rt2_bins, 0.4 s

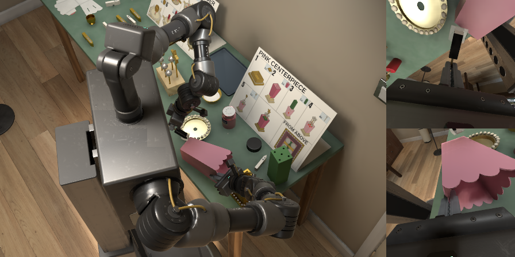R 280 125 46, -48 67 -57, 82 58 0, 2. L 170 334 134, -36 12 -92, -48 -87 7, 3. Base. Camera 91 -679 1565, 9 56 -82, 97 -24 -6

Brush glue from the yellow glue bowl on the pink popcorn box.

0 128 128 128 128 128 128 254 141 113 123 129 129 128 254 128 128 128
